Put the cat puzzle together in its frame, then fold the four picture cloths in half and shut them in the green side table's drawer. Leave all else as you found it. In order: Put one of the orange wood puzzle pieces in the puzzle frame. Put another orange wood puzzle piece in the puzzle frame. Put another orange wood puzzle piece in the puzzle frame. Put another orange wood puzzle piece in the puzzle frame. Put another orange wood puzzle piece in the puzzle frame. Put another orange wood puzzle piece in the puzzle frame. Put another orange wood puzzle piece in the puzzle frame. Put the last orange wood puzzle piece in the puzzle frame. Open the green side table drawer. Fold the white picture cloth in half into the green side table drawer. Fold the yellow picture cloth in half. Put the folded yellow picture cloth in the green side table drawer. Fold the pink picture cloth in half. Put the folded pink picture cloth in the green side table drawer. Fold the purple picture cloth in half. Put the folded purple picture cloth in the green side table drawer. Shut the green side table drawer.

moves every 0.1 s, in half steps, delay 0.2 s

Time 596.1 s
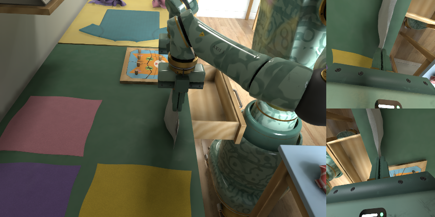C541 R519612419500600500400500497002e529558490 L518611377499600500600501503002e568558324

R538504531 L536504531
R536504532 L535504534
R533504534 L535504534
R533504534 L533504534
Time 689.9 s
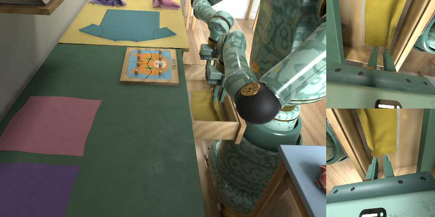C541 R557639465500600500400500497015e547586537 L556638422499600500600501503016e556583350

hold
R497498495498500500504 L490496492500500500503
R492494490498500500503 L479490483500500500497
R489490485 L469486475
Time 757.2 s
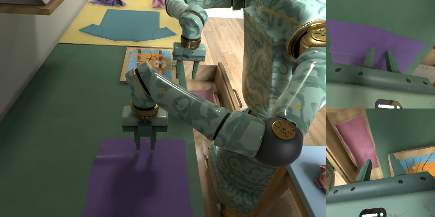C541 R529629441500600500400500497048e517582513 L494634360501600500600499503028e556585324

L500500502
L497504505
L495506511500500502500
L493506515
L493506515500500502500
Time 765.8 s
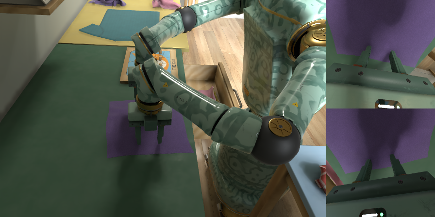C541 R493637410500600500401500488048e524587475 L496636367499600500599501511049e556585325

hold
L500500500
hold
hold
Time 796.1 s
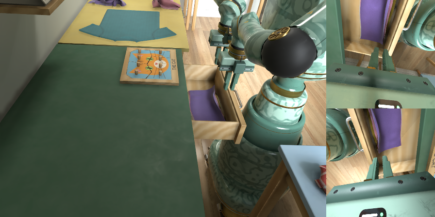C541 R564624465500600500400500497012e553554536 L564623422499600500600501503012e562551352

L500500500
hold
hold
R497504493 L496496489500500500503
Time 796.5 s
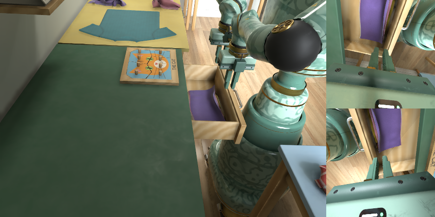C541 R564624465500600500400500497012e554554536 L564623422500600500600500503012e563551352

R493510486 L491494476500500500509
R488518479 L485494464
R488524473 L479494454500500500506
R488526471 L478492450
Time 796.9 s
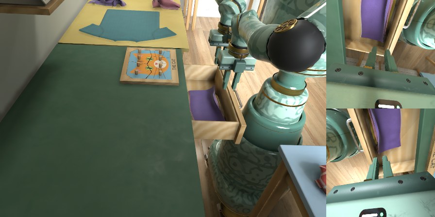C541 R563626463500600500400500497012e553556533 L562622419500600500600500503021e564549348

R486524472 L478490450500500500506
R484524472 L478490450
R484526470 L480492451500500500506
R486526472500500500500 L480492451
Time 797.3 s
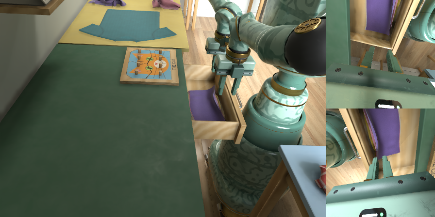C541 R559633456500600500400500497012e553559526 L557620406500600500600500503033e569544338

R486526472 L478492450500500500506
R487528477 L478492450
R487530483 L480492451500498500506
R488534487 L478492450
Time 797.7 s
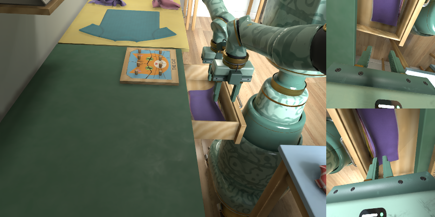C541 R556639450500600500400500497012e554562519 L552619395500600500600500503045e574540331

R490538490 L480492451500500500506
R492540492 L478492450
R492536492 L480492453500500500503
R493528492 L484494462
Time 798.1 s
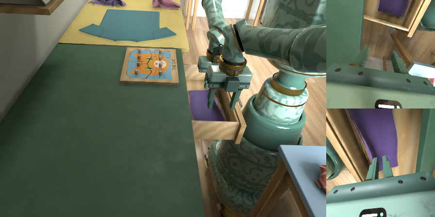C541 R554648447500600500400500497012e556566515 L547617384499600501600501503057e579536324

R495520497 L490496473
R498510500 L495496487
hold
hold
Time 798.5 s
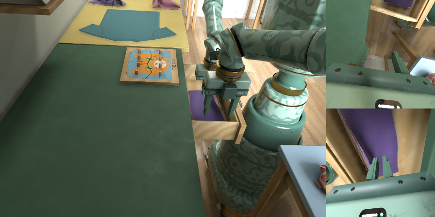C541 R553653446500600500400500497012e558568512 L545616378500600501600500503060e582534322

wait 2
R500500500
R500502500
R500506500 L500500500
R502510500
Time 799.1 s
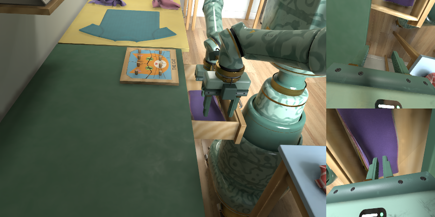C541 R553653446500600500400500497012e558568512 L544616378500600500600500503060e582534322

R502510500
R502510500
R502510500
R502510500
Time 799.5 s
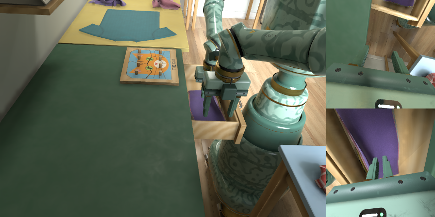C541 R553655446500600500400500497012e559569511 L544616378500600500600500503060e582534322

R500510502
R500510502
R502510500
R504510501
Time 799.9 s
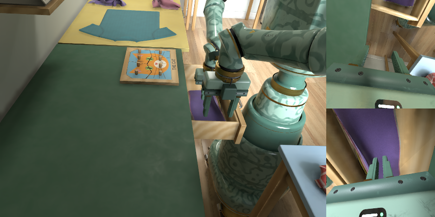C541 R553658446500600500400500497012e560570511 L544616378500600500600500503060e582534322

R506508499
R508504500
R510502500
R512500501
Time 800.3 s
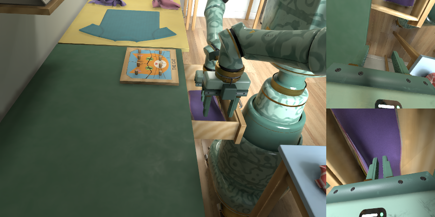C541 R554660446500600500400500497012e561571510 L544616378500600500600500503060e582534322

R512500501
R512500501
R512500501
R512500501
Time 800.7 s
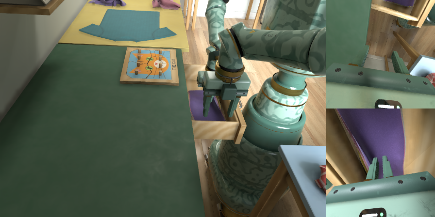C541 R557660446500600500400500497012e561571511 L544616378500600500600500503060e582534322

R512500501
R512500501
R512500501
R510502500
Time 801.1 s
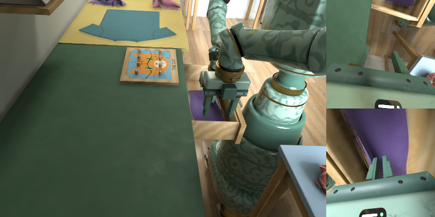C541 R559660446500600500400500497012e562572511 L544616378500600500600500503060e582534322

R510502500
R512500501
R512502501
R512502501
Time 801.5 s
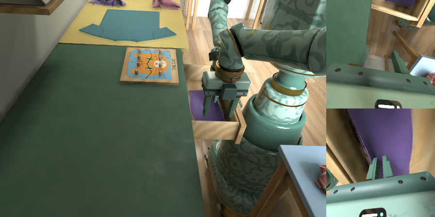C541 R561660447500600500400500497012e563572512 L544616378500600500600500503060e582534322

R510502500
R510504500
R512504501
R512502501
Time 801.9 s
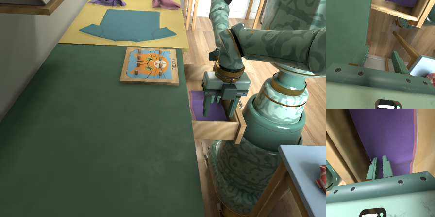C541 R564661447500600500400500497012e564573512 L544616378500600500600500503060e582534322

R508502502
R506502501
hold
hold
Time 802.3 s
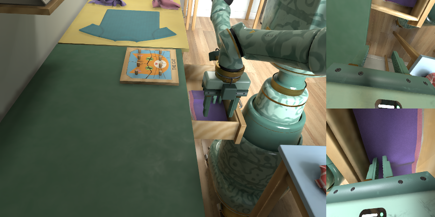C541 R566662447500600500400500497012e565574512 L544616378500600500600500503060e582534322

hold
R498490500
R498478500
R498468502
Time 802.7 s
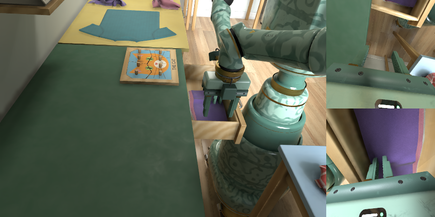C541 R566660447500600500400500497012e564574512 L544616378500600500600500503060e582534322

R498460502500500500503
R502458502
R505458503500500500504e481482510
R507458504
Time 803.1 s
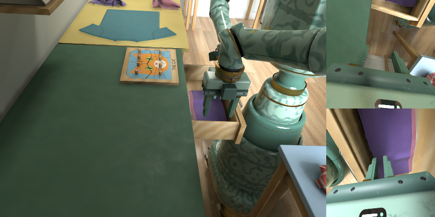C541 R566652447500600500400500497019e562571515 L544616378500600500600500503060e582534322

R509458504500500500504
R515464505
R521470509502500498504
R530478511502502498500
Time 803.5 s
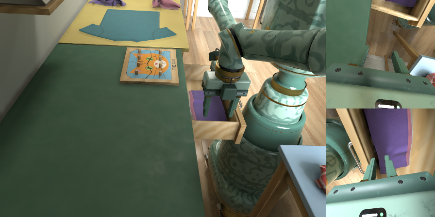C541 R568644448500600499400500497023e559568518 L544616378500600500600500503060e582534322

R535482510500502500503
R531488509
R523492507
R514496503
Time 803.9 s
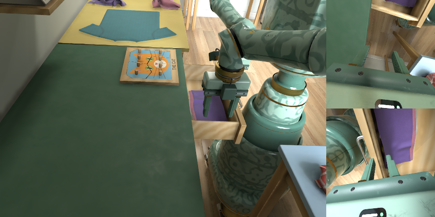C541 R575639451500600500400500498030e559568520 L544616378500600500600500503060e582534322

R504498501
hold
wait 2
R508502500
R520506500
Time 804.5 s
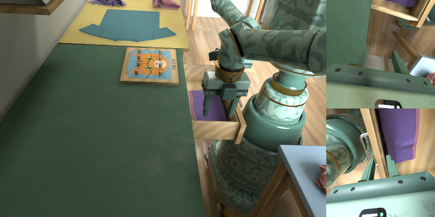C541 R576639451500600500400500498030e559568520 L544616378500600500600500503060e582534322

R530512503
R536514502
R540516503500502500500
R538518502
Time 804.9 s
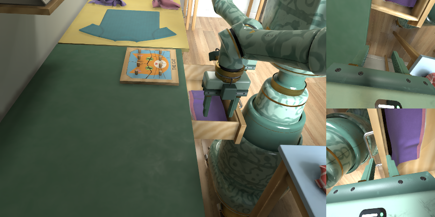C541 R582641451500600500400500498030e562570519 L544616378500600500600500503060e582534322

R530526503
R518534502
R508530500
R506522499
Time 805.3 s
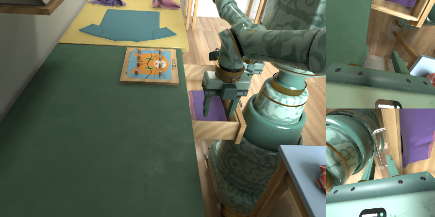C541 R588647452500600500400500499030e566574519 L544616378500600500600500503060e582534322

R504512501
hold
hold
hold
